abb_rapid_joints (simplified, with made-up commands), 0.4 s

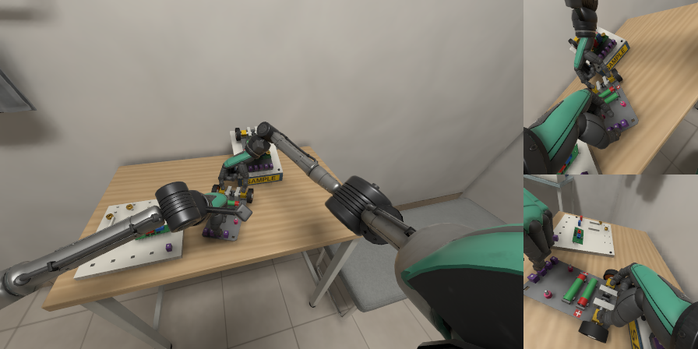R joints 60 25 -36 55 82 -83 -41, 582 -152 902, -29 18 -94, 52 85 0, 37, tips 16 12 125, 15 83 126, 6 43 75, -10 40 66, -21 39 59. L joints 68 25 -79 112 37 -74 56, 434 -73 920, -1 -3 -100, -87 49 -1, 13, tips 15 -27 124, 16 -67 125, 6 -43 73, -10 -41 65, -21 -39 59. Torso joints 280. Base. Head -24 34. Camera 117 -36 1346, 70 -34 -63, -41 -91 3
T_ROB_R: MoveAbsJ [59.8,24.8,-36.5,54.5,82.3,-82.9,-40.8], v10, fine, tool0;
T_ROB_R: g_MoveTo 36.6;
T_ROB_R: Set_thumb [16.2,11.5,125.1];
T_ROB_R: Set_index [15.0,83.0,125.5];
T_ROB_R: Set_middle [6.3,43.3,74.7];
T_ROB_R: Set_ring [-9.9,40.0,66.4];
T_ROB_R: Set_little [-20.9,39.3,59.2];
T_ROB_L: MoveAbsJ [67.6,24.9,-78.5,111.7,37.2,-74.2,55.7], v10, fine, tool0;
T_ROB_L: g_MoveTo 12.8;
T_ROB_L: Set_thumb [15.4,-27.0,124.0];
T_ROB_L: Set_index [15.5,-66.6,124.8];
T_ROB_L: Set_middle [6.4,-43.0,72.7];
T_ROB_L: Set_ring [-9.8,-40.9,64.9];
T_ROB_L: Set_little [-21.2,-39.4,58.9];
Set_torso [280.3];
Set_base [0.0,0.0,0.0];
Set_head [-24.0,34.5];

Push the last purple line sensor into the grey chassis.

T_ROB_R: MoveAbsJ [58.8,24.7,-36.1,53.9,82.7,-82.0,-42.2], v20, fine, tool0;
T_ROB_R: g_MoveTo 33.2;
T_ROB_R: Set_thumb [11.2,14.5,124.1];
T_ROB_R: Set_index [15.4,82.5,125.6];
T_ROB_R: Set_middle [6.3,43.3,74.8];
T_ROB_R: Set_ring [-10.1,41.0,66.0];
T_ROB_R: Set_little [-20.6,39.3,59.0];
T_ROB_L: MoveAbsJ [67.5,38.3,-74.6,120.8,38.0,-79.6,62.0], v300, fine, tool0;
T_ROB_L: g_MoveTo 8.2;
T_ROB_L: Set_thumb [15.5,-32.9,122.9];
T_ROB_L: Set_index [15.6,-62.0,123.6];
T_ROB_L: Set_middle [6.5,-43.1,72.8];
T_ROB_L: Set_ring [-9.8,-40.3,64.6];
T_ROB_L: Set_little [-20.7,-39.5,59.3];
Set_base [-0.1,0.2,0.0];
Set_head [-23.9,34.5];
